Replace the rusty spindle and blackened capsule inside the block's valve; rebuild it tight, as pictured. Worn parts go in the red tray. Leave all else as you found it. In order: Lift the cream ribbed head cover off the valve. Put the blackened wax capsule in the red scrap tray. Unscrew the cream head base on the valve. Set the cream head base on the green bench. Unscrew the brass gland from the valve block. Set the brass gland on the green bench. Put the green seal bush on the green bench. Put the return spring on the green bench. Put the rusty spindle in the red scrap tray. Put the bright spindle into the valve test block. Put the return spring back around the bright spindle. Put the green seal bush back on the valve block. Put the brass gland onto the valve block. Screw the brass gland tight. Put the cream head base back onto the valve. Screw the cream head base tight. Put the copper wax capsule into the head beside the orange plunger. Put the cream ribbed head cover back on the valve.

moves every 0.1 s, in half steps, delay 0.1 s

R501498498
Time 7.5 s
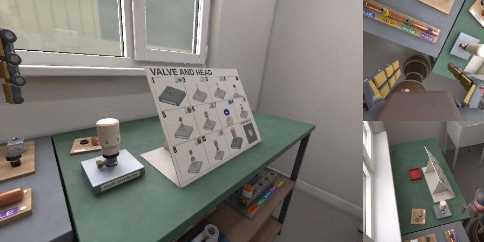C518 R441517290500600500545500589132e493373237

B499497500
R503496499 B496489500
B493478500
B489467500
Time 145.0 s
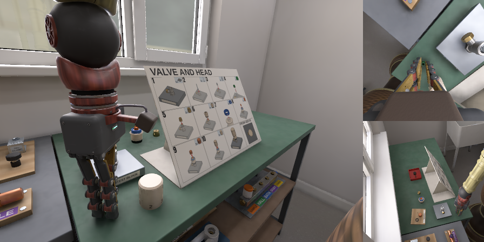C518 R473564312500600500508500600011e504399286

R500440504
R497414510
R491398529
R486402549
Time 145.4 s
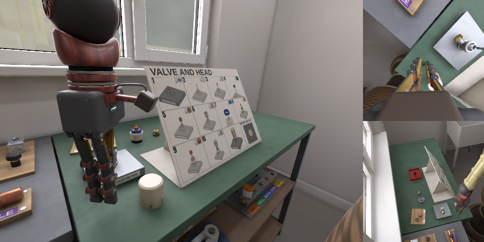C518 R472554313500600500508500600011e509392282

R478424574
R472448591
R470472601
R470488594
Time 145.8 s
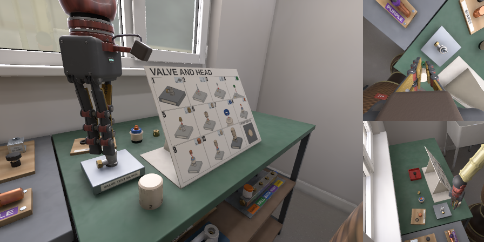C518 R468539327500600499508501600011e514386282

R480496570
R488496543
R496496518
R501496503
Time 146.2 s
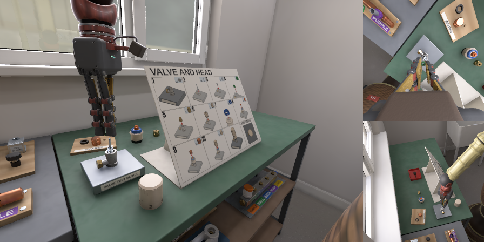C518 R463538342500600499508501600011e511390290

hold
hold
hold
hold
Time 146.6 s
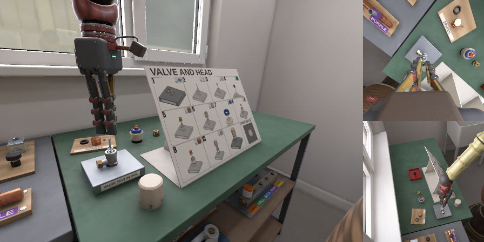C518 R463537343500600500508500600011e511391290

hold
R501498498
R501504498
R501508498
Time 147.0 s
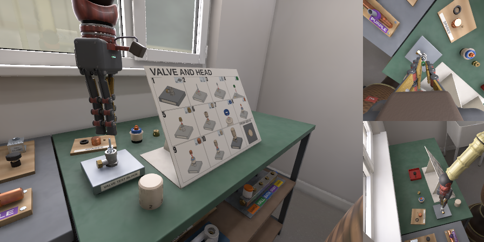C518 R463538343500600500508500600011e511391290

R499508497
R499508497
R502508496
R504508497
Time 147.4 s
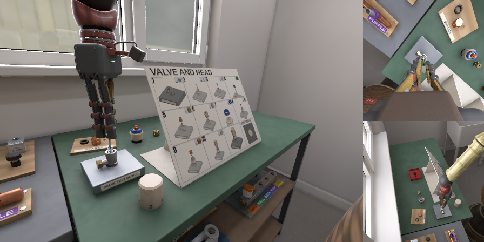C518 R462540343500600500508500600011e510392291

R504508497
R501508498
R501508498
R501508498
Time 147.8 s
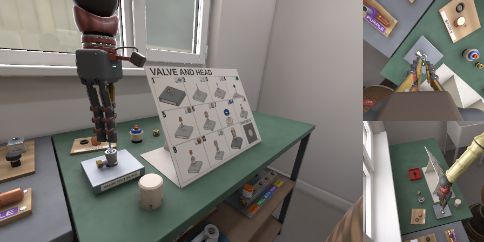C518 R463542343500600500508500600011e509393292

R501510498
R501508498
R501508498
R502508496
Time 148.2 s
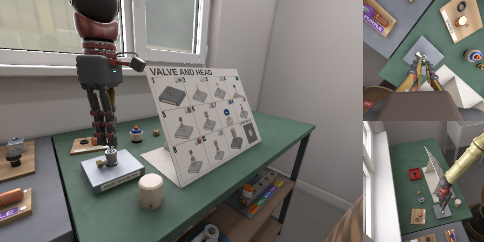C518 R463545343500600500508500600011e508395293

R502508496
R502506496
hold
R501496498
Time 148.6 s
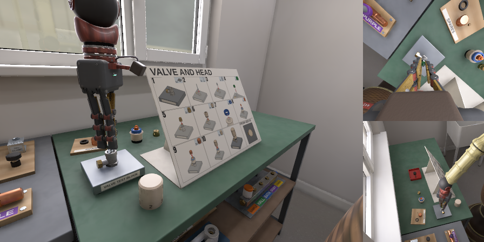C518 R463547343500600500508500600011e508396293

hold
hold
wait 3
R501496498500500500510
R501498498500500500509
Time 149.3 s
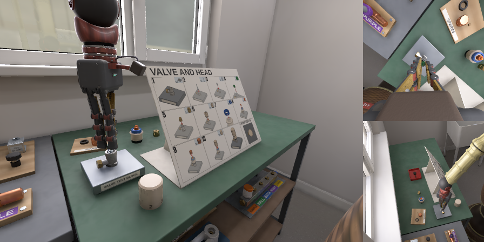C518 R463546343500600500508500600011e508396293

hold
hold
hold
hold
R501486498
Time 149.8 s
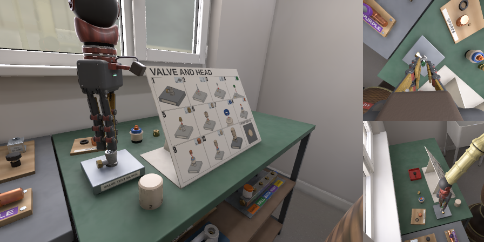C518 R463547343500600500508500600020e508396294

R501458498
R501434503502500501522
R501432516
R502450537
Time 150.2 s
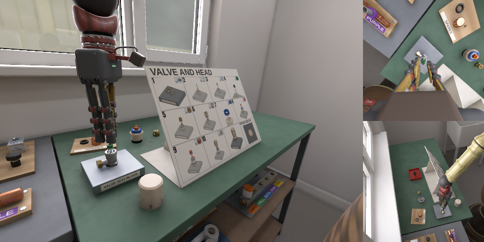C518 R463540343500600500508500600020e510392291

R506472571
R512488596498500499500
R524498609
R531502608
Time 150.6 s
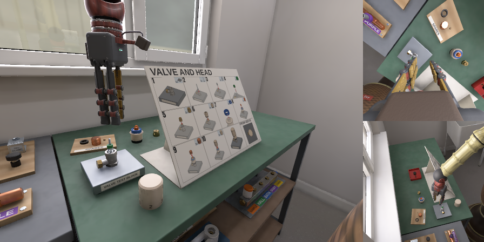C518 R463533353500600500508500600038e512393296

R537506604
R539508603
R541516599
R542524598
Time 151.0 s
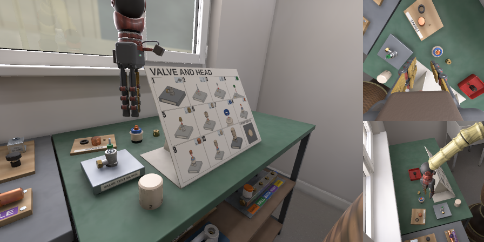C518 R470535378500600499508501600042e514401308

R542536593
R540546583
R533560565
R525564545
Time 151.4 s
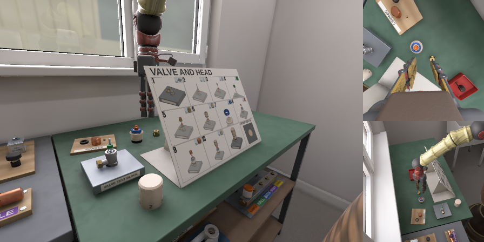C518 R477541396500600499508501600042e517413321

R513556524
R505538507
R501518498
hold
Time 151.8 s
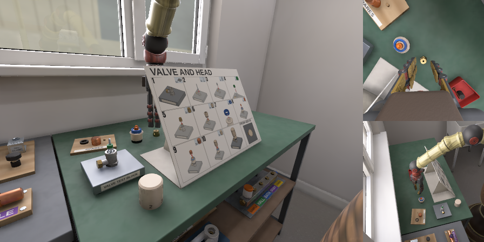C518 R482555405500600499508501600042e517423327

hold
hold
hold
hold
hold
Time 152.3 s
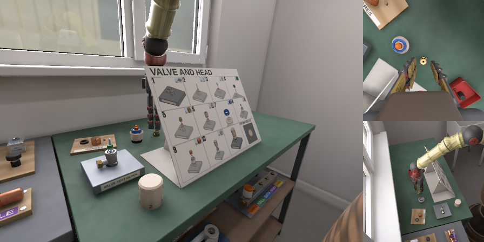C518 R482555405500600500508500600042e517423327

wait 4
R502512496
R502528496
R502538496
R499530497502500501468
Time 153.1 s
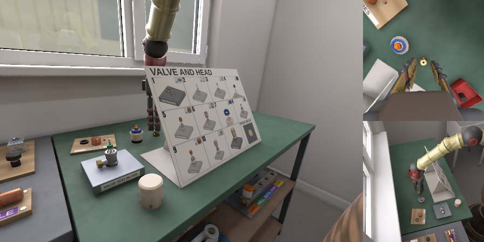C518 R482558404500600500508500600042e517425328

R499518497
R502508496
hold
hold
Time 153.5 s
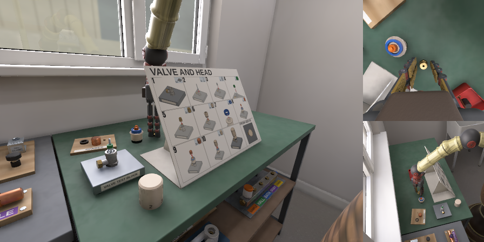C518 R481564404500600500508500600041e516428329

hold
hold
hold
hold
